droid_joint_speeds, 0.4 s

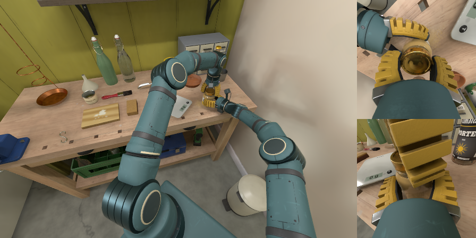R joints -11 90 22 44 60 40 59, 700 282 52, 18 97 -17, 98 -18 0, 62. L joints 16 55 20 55 -38 73 -162, 702 290 97, 0 0 -100, -18 98 0, 56. Torso joints 103. Camera 71 46 616, 52 39 -76, 60 -80 0

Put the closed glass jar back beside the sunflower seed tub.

[0.01, -0.01, 0.00, 0.02, 0.00, 0.00, -0.01, 0.00, 0.00, -0.01, 0.00, 0.00, 0.00, 0.01, 0.00, 0.15, 0.000]
